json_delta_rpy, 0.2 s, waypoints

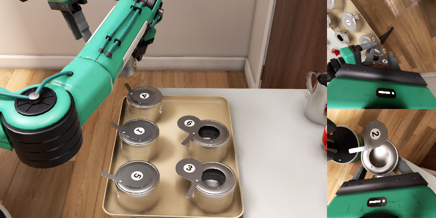R 595 -362 126, 5 42 -90, 100 -9 1, 85. L 528 -297 202, 14 -31 -94, 9 95 -30, 40. Camera 74 -1050 663, 54 56 -63, 72 -69 0

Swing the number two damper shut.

{"right": {"position": {"x": 0.0, "y": -0.1, "z": 0.5}, "rotation": {"roll": 0.1, "pitch": 0.0, "yaw": 0.0}, "grip": 0.71}, "left": {"position": {"x": 6.6, "y": -11.7, "z": -40.0}, "rotation": {"roll": 0.0, "pitch": 0.0, "yaw": -0.1}, "grip": 0.20}}
